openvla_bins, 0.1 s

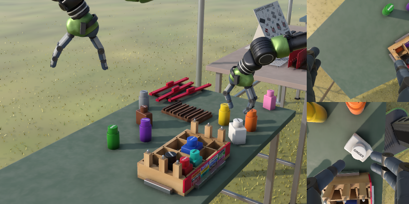R 315 18 1529, 1 92 39, 80 23 -55, 44, tips 0 -31 145, 12 30 147, -12 30 146. L -217 -114 1221, -15 89 43, 97 6 23, 126, tips 0 75 145, 12 -74 147, -12 -74 147. Base. Camera 1529, -1 -92 -39

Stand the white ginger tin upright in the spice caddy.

128 136 132 128 128 128 90 128 128 128 128 128 128 128 128 128 128 128 128 128 128 128 255 128 128 128 128 128 128 128 128 128 128 128 128
